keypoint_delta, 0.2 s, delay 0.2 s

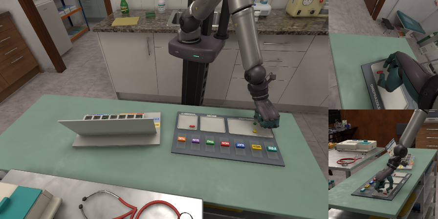R 411 589 497, -2 100 4, 54 4 -84, 9, tips 18 30 106, 18 64 108, 6 43 74, -10 40 66, -22 39 60. Base. Camera 1414, -3 69 72, 100 4 0

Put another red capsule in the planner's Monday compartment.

R500517501497500503502500495t500500500i500500500m500500500r500500500l501500499 B500500500
